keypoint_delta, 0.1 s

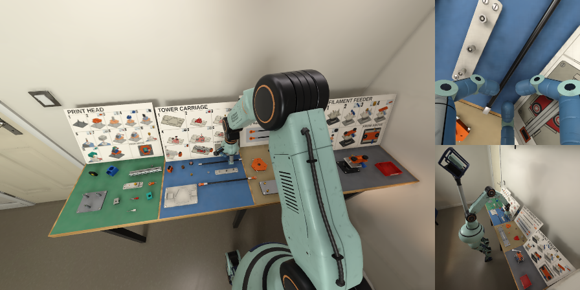R 64 668 465, 0 100 0, -13 0 99, 25, tips 0 -20 132, 18 10 132, -18 11 132. Base. Head -8 50. Camera 696, 0 77 64, 100 0 0

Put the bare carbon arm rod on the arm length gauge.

R500508500500500500500500500t500500500i501500500m500500500 B500500500 E501500
